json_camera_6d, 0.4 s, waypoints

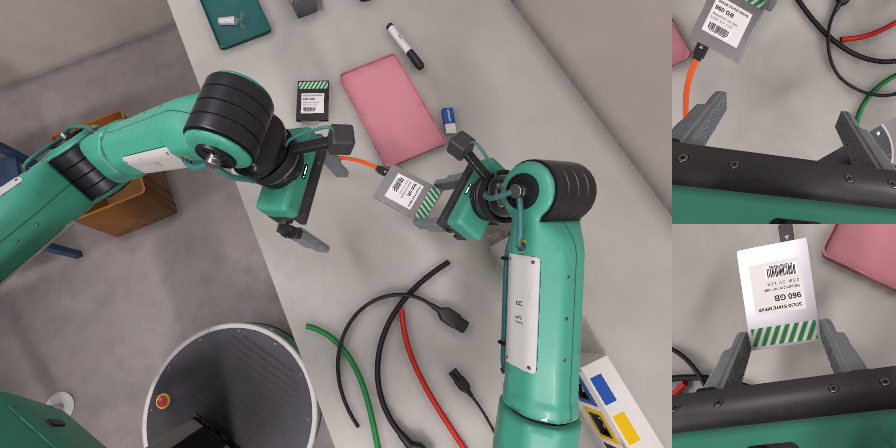R 162 -34 591, -37 1 93, 51 -83 21, 69. L -9 -24 514, 46 37 81, -24 93 -29, 110. Camera 666, -4 -28 -96
{"right": {"position": [0.162, -0.034, 0.591], "rotation": [-0.775, -0.554, -0.304, 0.511, -0.832, 0.215], "gripper": 0.069}, "left": {"position": [-0.009, -0.024, 0.514], "rotation": [0.857, 0.060, -0.511, -0.237, 0.928, -0.289], "gripper": 0.110}}

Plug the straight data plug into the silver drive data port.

{"right": {"position": [0.158, -0.118, 0.621], "rotation": [-0.604, -0.752, -0.262, 0.746, -0.650, 0.144], "gripper": 0.059}, "left": {"position": [-0.045, -0.035, 0.494], "rotation": [0.858, 0.061, -0.509, -0.239, 0.926, -0.292], "gripper": 0.110}}
